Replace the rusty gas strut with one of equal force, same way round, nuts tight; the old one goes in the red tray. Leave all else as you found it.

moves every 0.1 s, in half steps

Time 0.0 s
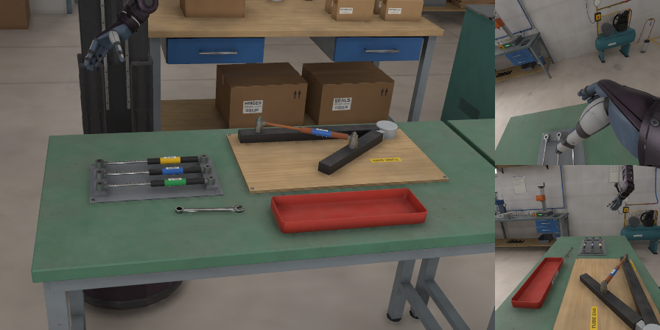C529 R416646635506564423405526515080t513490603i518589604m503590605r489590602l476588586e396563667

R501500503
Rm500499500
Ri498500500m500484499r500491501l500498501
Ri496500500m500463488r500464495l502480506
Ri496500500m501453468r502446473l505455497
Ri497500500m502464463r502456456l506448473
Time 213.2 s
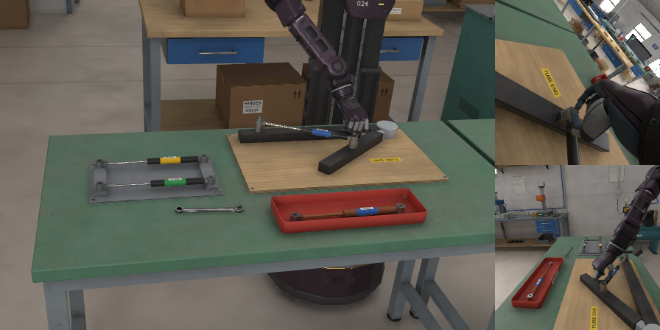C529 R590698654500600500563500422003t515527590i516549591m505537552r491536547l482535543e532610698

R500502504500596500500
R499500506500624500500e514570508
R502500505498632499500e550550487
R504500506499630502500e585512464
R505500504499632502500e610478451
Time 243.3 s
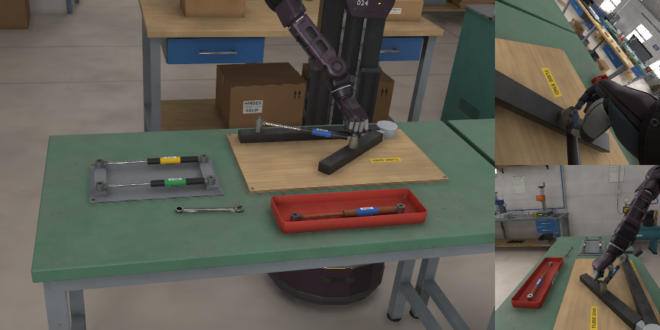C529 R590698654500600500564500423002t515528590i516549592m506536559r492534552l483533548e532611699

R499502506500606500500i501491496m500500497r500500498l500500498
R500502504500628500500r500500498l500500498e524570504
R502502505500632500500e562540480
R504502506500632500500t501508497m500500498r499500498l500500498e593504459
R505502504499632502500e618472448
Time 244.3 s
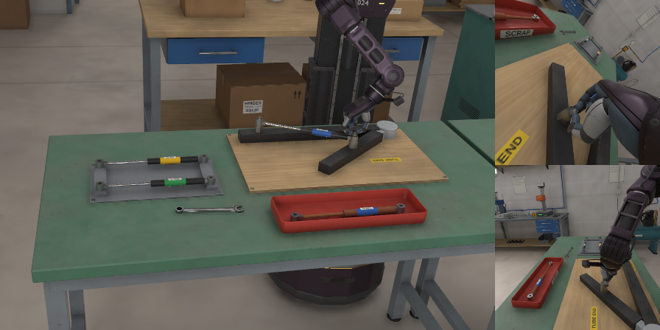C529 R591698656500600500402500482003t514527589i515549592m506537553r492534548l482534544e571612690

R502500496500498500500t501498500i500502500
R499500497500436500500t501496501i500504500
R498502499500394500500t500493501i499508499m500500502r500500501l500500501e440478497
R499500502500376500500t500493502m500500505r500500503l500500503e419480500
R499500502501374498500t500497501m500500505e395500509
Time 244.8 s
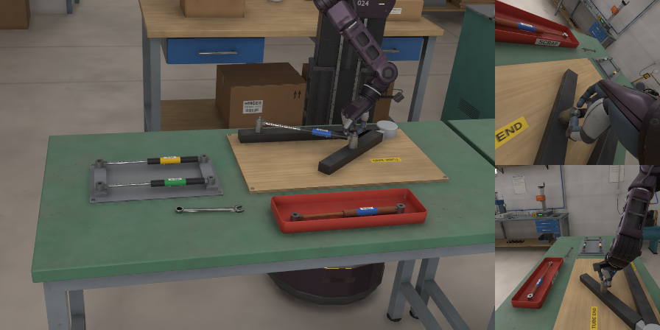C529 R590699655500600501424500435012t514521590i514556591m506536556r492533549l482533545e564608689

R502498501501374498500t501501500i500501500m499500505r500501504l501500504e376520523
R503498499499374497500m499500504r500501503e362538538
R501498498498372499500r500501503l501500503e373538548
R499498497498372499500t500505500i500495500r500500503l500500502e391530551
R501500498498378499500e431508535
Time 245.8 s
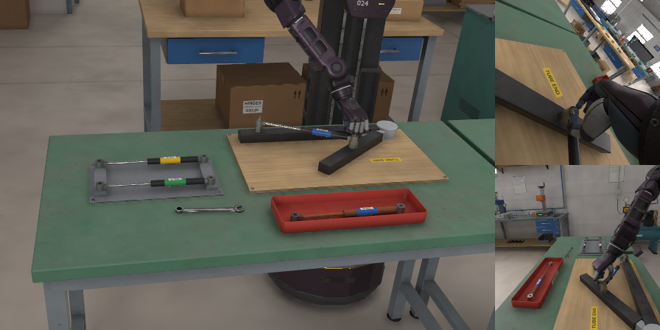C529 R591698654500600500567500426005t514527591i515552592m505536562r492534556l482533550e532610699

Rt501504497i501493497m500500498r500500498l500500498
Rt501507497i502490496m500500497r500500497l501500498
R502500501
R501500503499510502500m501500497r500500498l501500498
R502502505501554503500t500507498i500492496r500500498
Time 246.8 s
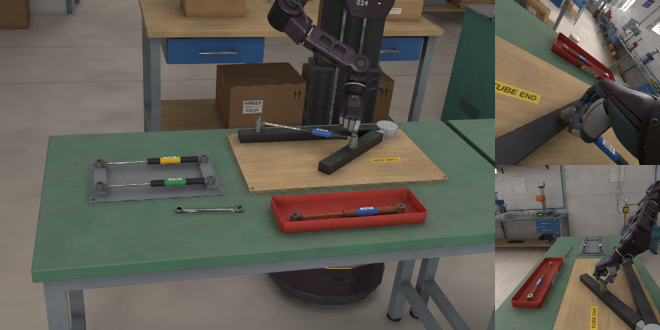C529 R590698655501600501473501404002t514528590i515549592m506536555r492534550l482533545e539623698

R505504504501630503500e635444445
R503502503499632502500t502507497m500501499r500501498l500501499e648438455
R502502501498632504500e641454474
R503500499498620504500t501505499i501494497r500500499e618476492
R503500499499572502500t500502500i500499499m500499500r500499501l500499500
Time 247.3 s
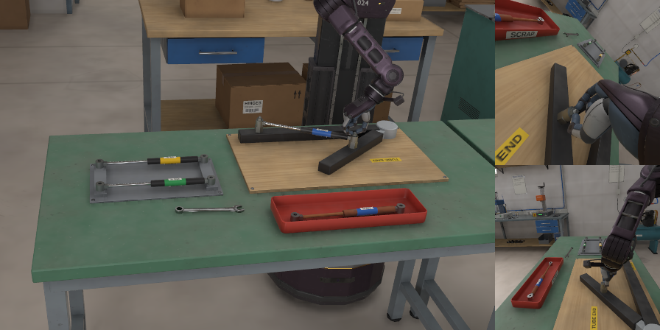C529 R590698656500600500402500479003t514527589i515549592m505537553r492534548l482534543e570612690

R502500496500512500500t500499500i500502500m500499501e524488500
R499500497500446500500t501496500i500504500l500499501
R496500498500400500500t500494501i499507500r500500501e447474496
R497500501500378500500t500493502i499507500m500500504r500500503l500500503e417480500
R499500502501376498500t500497501i499504500m500500505l501499502e400498507
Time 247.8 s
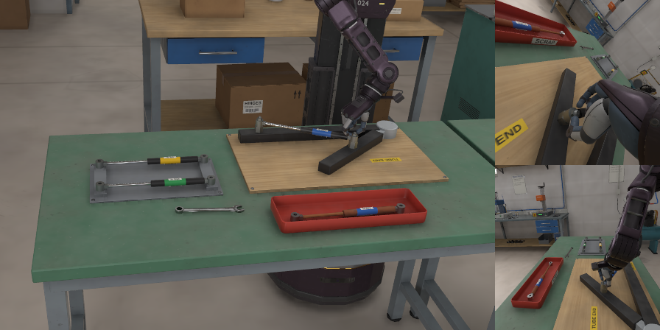C529 R590699655500600500421500438011t513522590i514555592m505536555r492533550l482533545e565608689

R502498501501374498500t501500500m500500505l500501503e379514520
R503498499501372498500m500501505r499501503l500500503e365536535
R501500498498374499500e371542547
R499498497498374499500r500501503e389532551
R501500498498376499500r500500502l501500501e419518542
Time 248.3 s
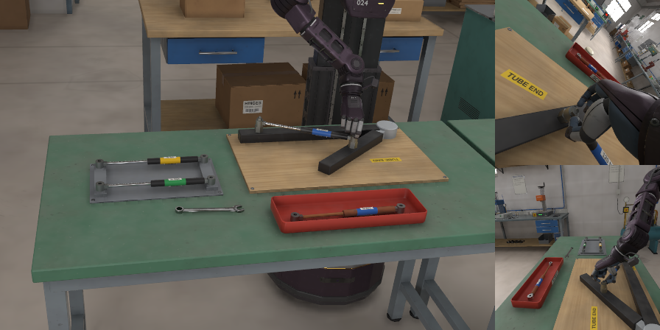C529 R590699655499600501518502402012t514522590i514557592m505537562r492534554l482533549e536614697

R503500497499384497500e464488517
R503496497497426497500
R502494495l500500501
R501498498
hold
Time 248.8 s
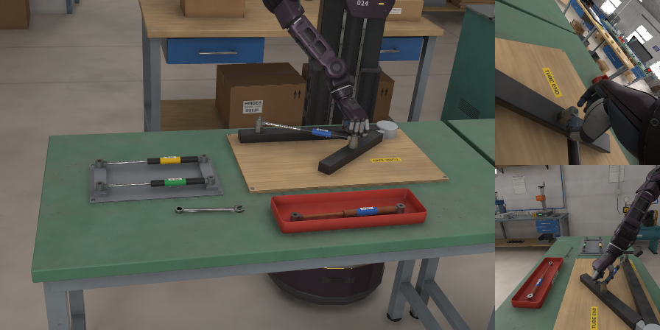C529 R590698654500600500567500425012t514522590i514557592m505537562r492534555l482533550e532611699

hold
R501500503500500500500
Rt500502500i500499499
Rt500504499i501495498r500500499l500500499
R504502502t500504500i500495500r500499500l500500499
Rt500504501i500496501r500500501l501500500
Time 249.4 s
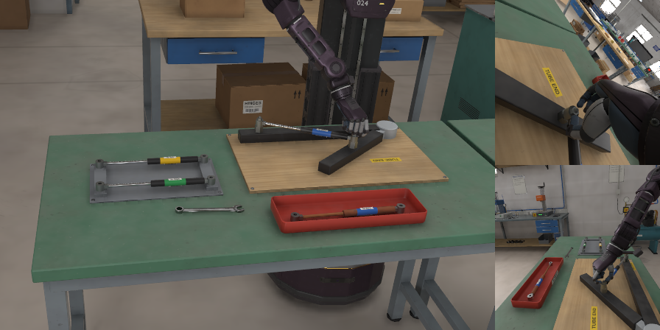C529 R590699654500600500566500425007t514525590i515553591m505537562r492534555l482533550e532612699

Rt500502501i500496501r500500501l500500501
Rt500502500i500495500
Rt500497500i501495500
Rt500501499i500497499r500500499
Rt501509496i502492495m500500498r500500498l501500498
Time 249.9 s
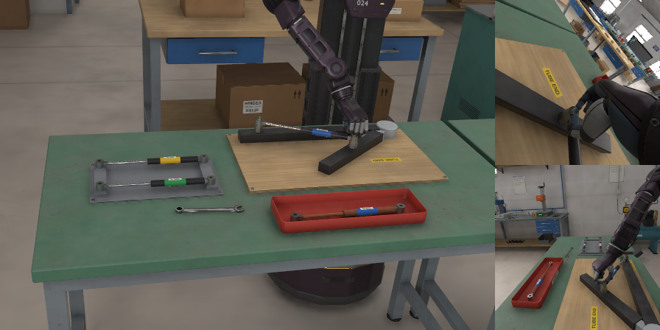C529 R591699654500600500566500425005t514525591i515549592m505537562r492534556l482533550e532612699

Rt502516492i503486490m500500497r500500497
Rt502516491i503485489e497504503
Rt502517491i503483489m500500497r500500498l501500498
Rr500500498e497508503
Rm500500497r500500498l501500498e493510506
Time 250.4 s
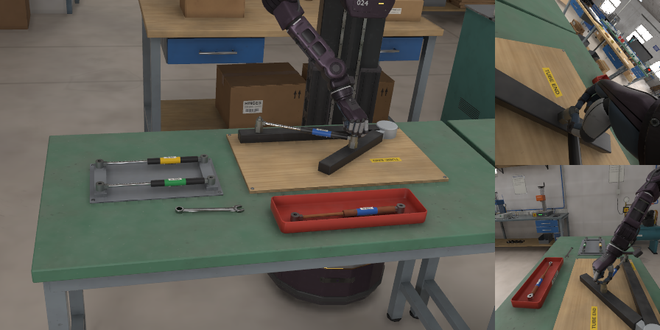C529 R591699654500600500566500425002t514528590i516549592m506537558r492534552l483533547e532612699

R503500503502508501500i503482488r500500498l500500498
R502502505502548501500
R500500504500592500500m500500498r500500498l500500498
R499500506498618499500e517568510
R502500505497626501500t503517490m500500498r500500498l500501498
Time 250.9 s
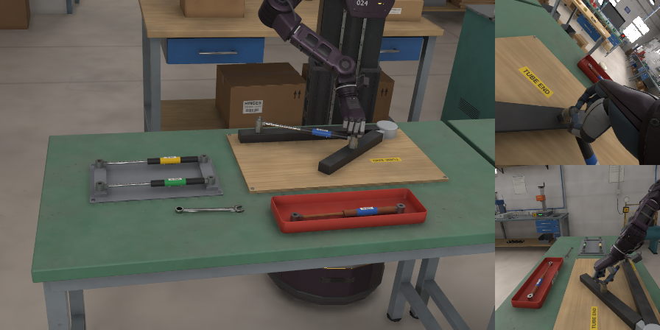C529 R590699654500600501521501402002t514528590i516549592m506537555r492533550l482533545e531624703

R504500506499626502500e577518467
R504500506500620500500e593488454
R505500504497580501500m500501499r500501499l500501499
Re533488484
hold
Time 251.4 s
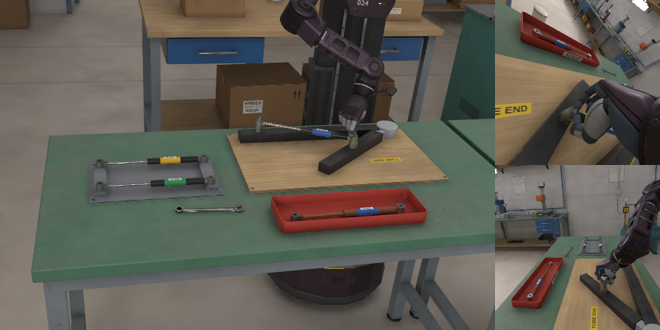C529 R590699655500600500447500415003t510528590i516549592m506538553r492534548l482534543e546624696

hold
R504500502t507518489r499501499l500501500
R505500502500514500500e517490492
R505500502500538500500e550466477
R506500501500558500500e575452470
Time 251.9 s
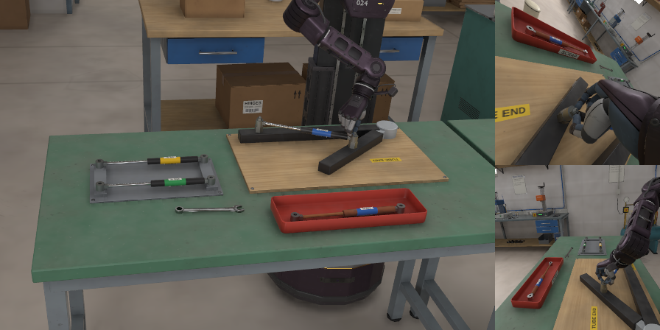C529 R590699655500600500438500422002t511528590i516548592m506538553r491535547l482535543e550621694

R506500501500566500500e580456475
R507498499500552500500e562472484
R508498497499528502500t508517490i503484488r500501500
R508498497
hold
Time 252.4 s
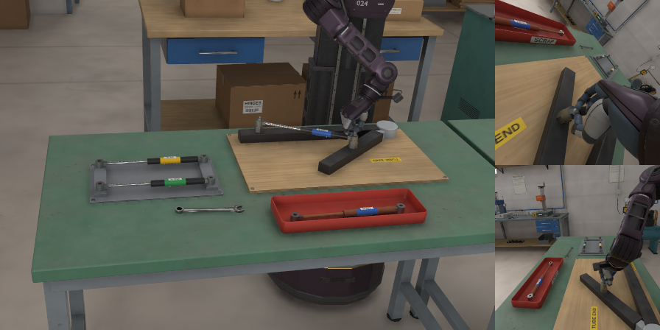C529 R590699656500600500415500447001t509529590i516547592m506538553r491536547l482535543e561615691

hold
Rt505509496i501492495
Rt500499500i500499500
Rt500498500i500502500
Rt500495500i500504500
Rt502491500i500510499m500499502r500500501l500500501
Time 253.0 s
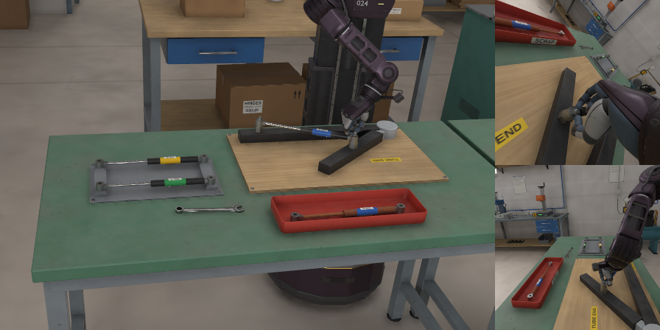C529 R590699655500600500415500447004t509527590i515550592m506538553r491536547l482535543e562615690

Rt504492501i499510500m500499505r500500503l500498504
Rt504497501i499506500m500498506r500499503l500499503
Ri499501500m500499506r500498505l501498504
Rt502502500m500500504r500499504l501499503
Rm500501503r500500503
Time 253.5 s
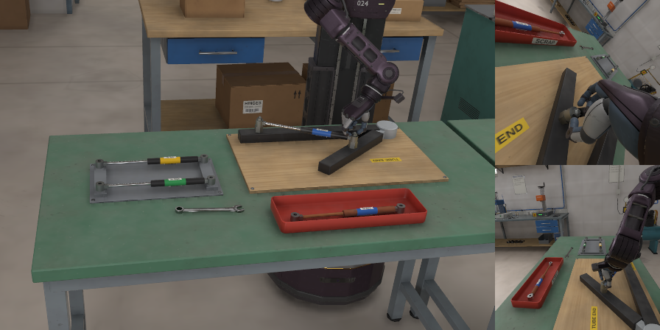C529 R591699655500600500415500447013t513521591i514557591m506536560r491534553l482533548e562615690

Rr500500502
Rl500500501
Rr500500501l500500501
R501498503500494500500r500500501
R502498501500462500500e490476498
R500498500500428500500
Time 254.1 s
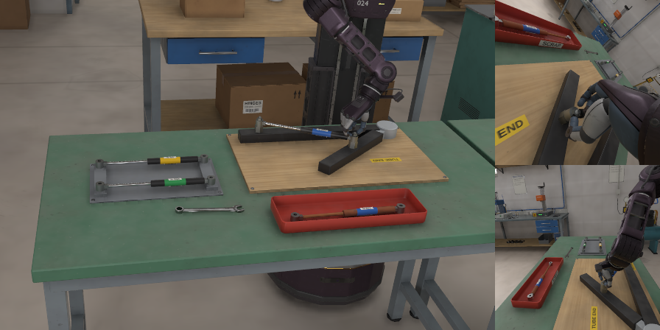C529 R591699655500600500424500435012t514522590i514557591m506537562r491534555l482533550e561613690

R500498500500404500500
R499498502501398498500e416490515
R499498502501404498500e403512524
R497498501500420500500e410522529
R500496500500450500500
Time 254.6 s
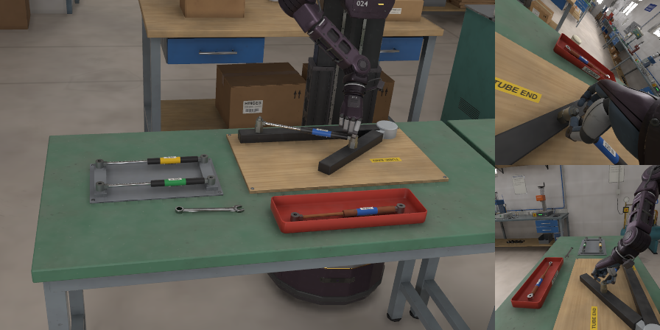C529 R590699655500600501492500400012t514522590i514557591m506537562r491534555l482533550e543611694

hold
R506498501498496499500
hold
hold
hold
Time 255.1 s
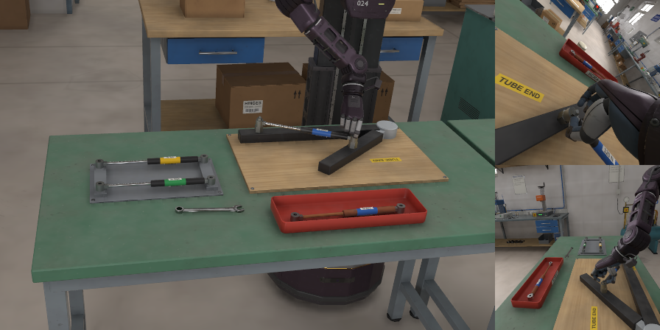C529 R590698655500600500496500400012t514522590i514557591m506537562r491534555l482533550e541612695

R501500503t500502499i500498499
R501502503t501507498i501493498m500500498r500500499l500500499
Rt501504500i501496500m500500501r500500501l501500500
R502500501i500496501m500500501
Rt500496501i500497501
Ri500496501
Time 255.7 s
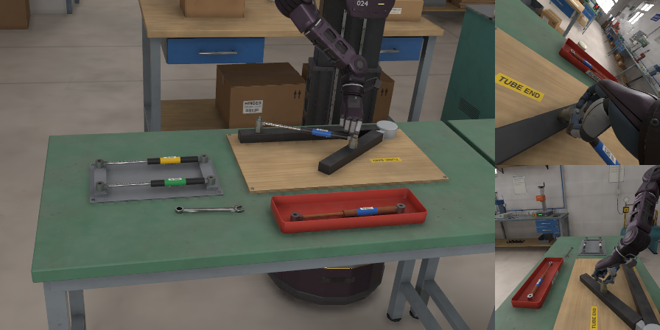C529 R590699655500600500496500400006t515525590i515551591m506537562r492534556l483533550e541612695

Ri501495500
Ri501495500
Rt500501500i500499499
Rt500508498i501494496m500500498r500500498l500500499
Rt501514494i502488492m500500497l500500498
Rt502517491i504484489r500500497
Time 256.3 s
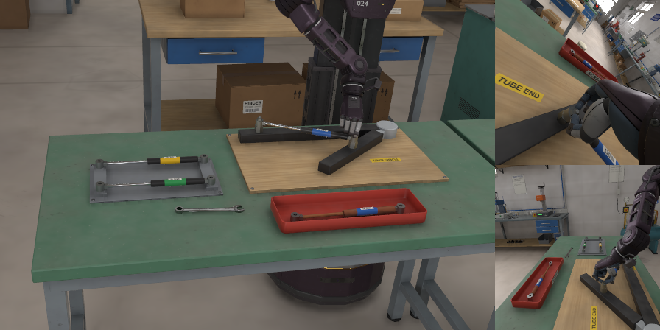C529 R590699654500600500496500400003t514526590i516548591m506537561r492534554l482533549e541612695

Rt502515492m500500497l500500498
Rt502517491i503482488m500500497r500500498l501500498
Rr500500498
Rm500500497r500500498l501500498
Rr500500498
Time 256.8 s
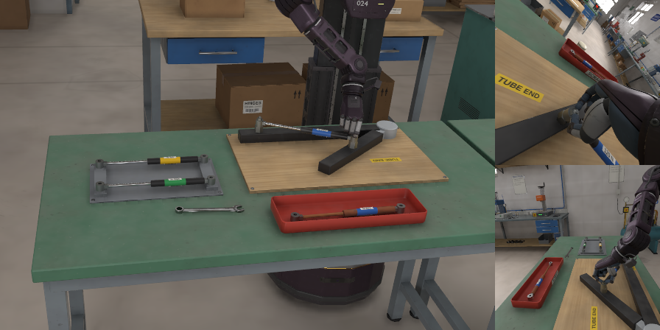C529 R590699654500600500496500400003t514527590i516547592m506537557r492534551l483533546e541612695

R503500503500506500500
R503500503500534500500m500500498r500500498l500500498
R502500505500564500500
R504500506500580500500
R504502506500580500500m500501498r500501498l500501499e565506483
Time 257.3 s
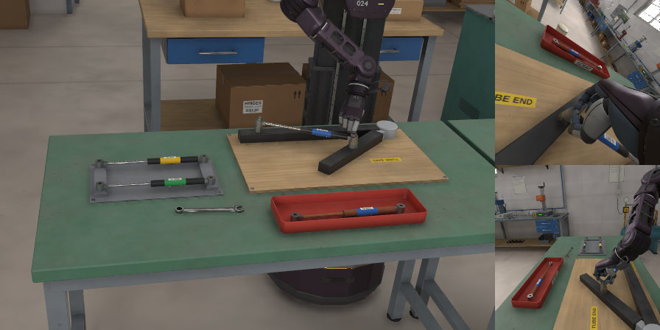C529 R590699655500600500462500407003t513527590i516548592m506537554r492534549l483533544e546615694

R504500506500554500500
R503500503499524502500
hold
R503502503500502500500
hold
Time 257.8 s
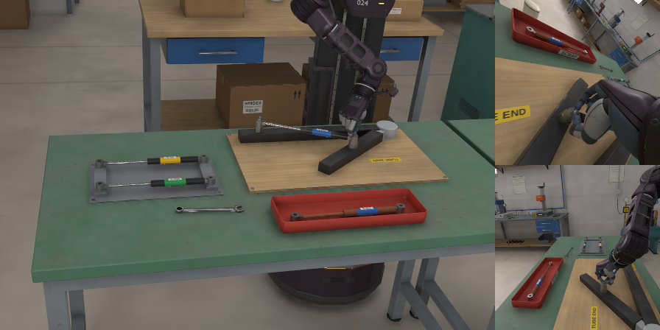C529 R590698655500600500441500419003t511527590i516548592m506538552r492535548l482534543e552615692

R503502503500524500500e527492493
R504502506502564501500t507517490r499501499l500501500e573480485
R505502504501574503500e578480487
R508500501499546502500
hold
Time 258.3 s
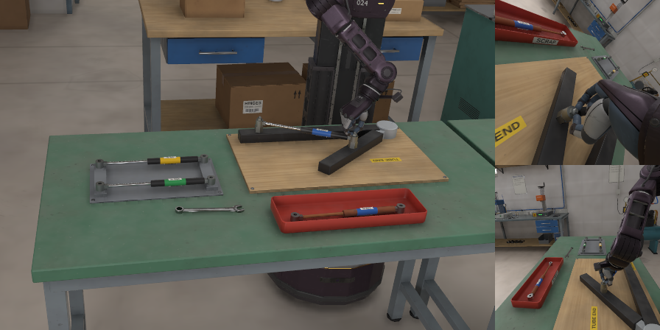C529 R590699656500600500415500447002t511528590i516547592m506538552r491535547l482535543e563612690

hold
Rt506512494i503487491
Rt502504498i501495497
Rt500499500i500501500
Rt500496500i500504500
Rt500494501i499505500
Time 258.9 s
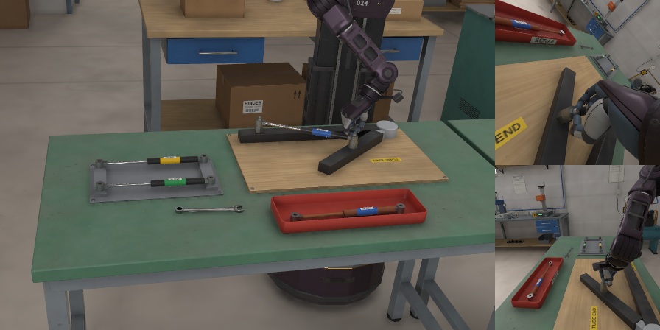C529 R590699656500600500415500447004t511527590i515549592m506538552r491535547l482535543e564612690

Rt502491502i499510500m500499504r500500503l500500502
Rt503497500i499510499m500498506r500499503l500499503
Rt503500500i499509500m500499507r500499506l501498505
Ri500502500m500500505r500500503l500499503
Ri500498500m500500504r500500503l500500503
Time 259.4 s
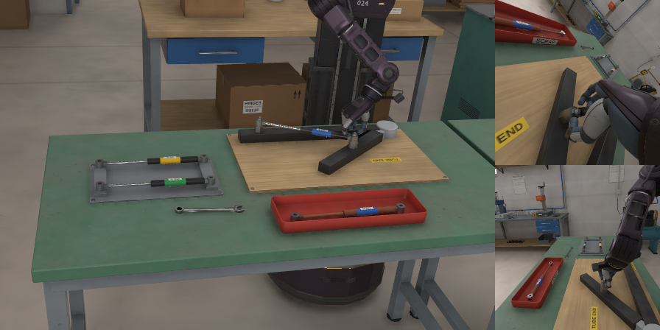C529 R591699655500600500415500447014t514521590i514560591m506536559r491534552l482533547e564612690

Rl500500501
Ri500498500r500500502l500500501
Rl501500501
hold
R502498501500486500500r500499501
R500498500500456500500
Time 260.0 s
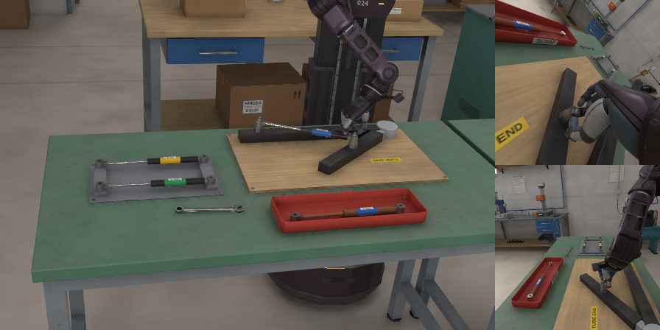C529 R591699655500600500417500445012t514522591i514557591m506536562r491535555l482533549e564611690

R498498499500432500500l500499501
R499498502500420500500e445484506
R499496502500422500500e424504514
R501498503500428500500e418520520
R499498502498448499500
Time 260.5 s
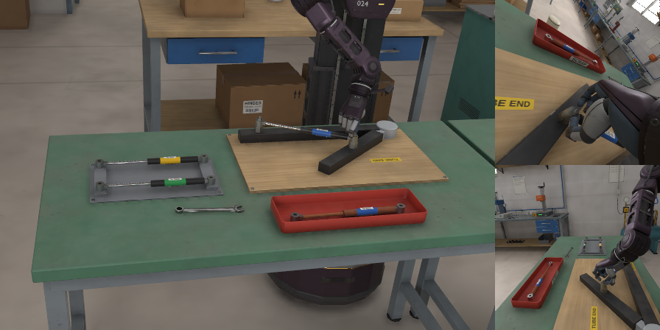C529 R590698655499600501465500407012t514522591i514557591m506536562r491534555l482533550e549610692

R501498503498474499500
hold
R504500502
hold
Rt501502500i500499500
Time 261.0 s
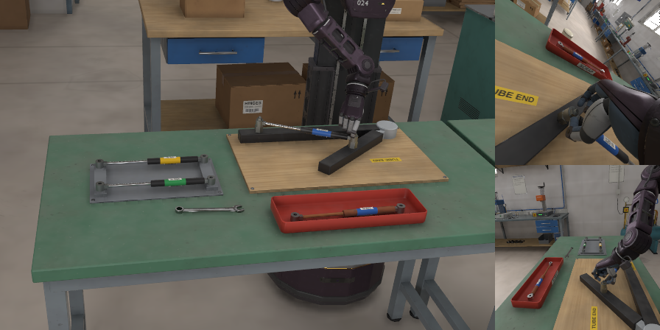C529 R590698655500600500476500403012t514522591i514557591m506536562r491534555l482533550e546611693

R502500501t501505498i501495498l500500499
R506500501t501504500i501496500l501500500
Rt500503500i500496500
R504500502i500497501
Rt499497501i500496501
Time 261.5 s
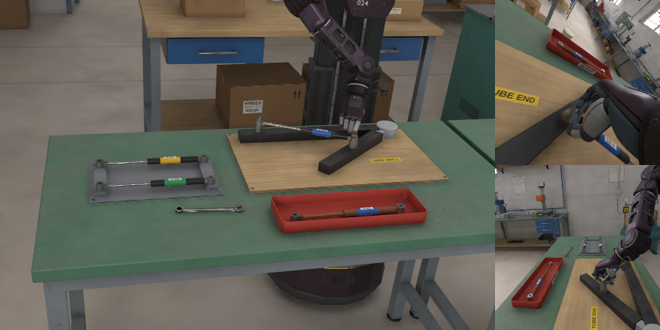C529 R591699655500600500475500403005t514526590i515552591m506536562r491534555l482532550e547611693

Rt500496500i501496500
Rt500497500i501495500
Ri500495500
Rt500503499i500498499
Rt501509497i501493495m500500499r500500498l500501499
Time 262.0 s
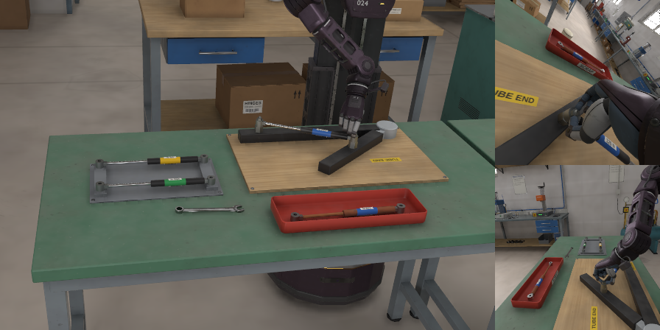C529 R590699654500600500475500403006t514523590i515547592m506536562r491534555l482533550e547611693

Rt502515493i503488491m500500497l500500498
Rt502517492i504485489r500500497
Rt502516492m500500497l501500498
Rt502517491i504482488m500500497r500500498l501500498
Rr500500498
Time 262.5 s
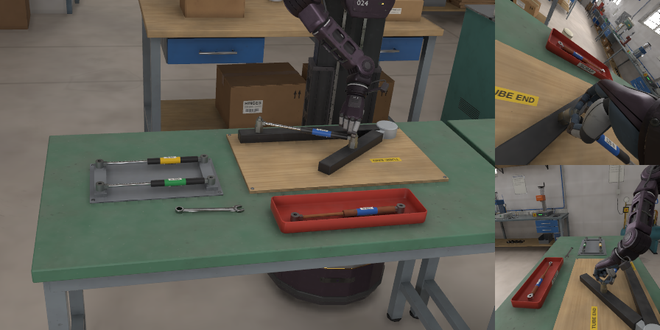C529 R590699655500600500475500403003t515527590i515548592m506536558r491534552l483533547e547611693

R503500503500506500500m500500497r500500498l500500498
R503500503500534500500
R503500503500564500500i504482487m500500497r500500498l500500498
R502500505500582500500e558516489
R504502506500580500500e568496487
